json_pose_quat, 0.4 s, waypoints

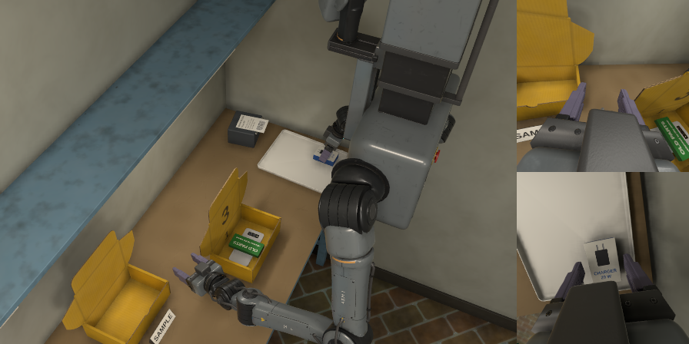R 287 -496 44, 26 -1 -97, -6 -100 -1, 74. L 475 248 163, 89 -31 -34, -33 -94 0, 60. Base. Camera -88 1005 1603, 27 -61 -74, -91 -42 2
{"right": {"position": [0.287, -0.496, 0.044], "rotation": [0.001, 0.991, -0.032, 0.130], "gripper": 0.074}, "left": {"position": [0.475, 0.248, 0.163], "rotation": [0.096, 0.806, -0.137, 0.568], "gripper": 0.060}, "base": [0.000, 0.000, 0.000]}

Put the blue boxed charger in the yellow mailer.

{"right": {"position": [0.287, -0.497, 0.027], "rotation": [0.003, 0.991, -0.032, 0.131]}, "left": {"position": [0.475, 0.247, 0.163]}}
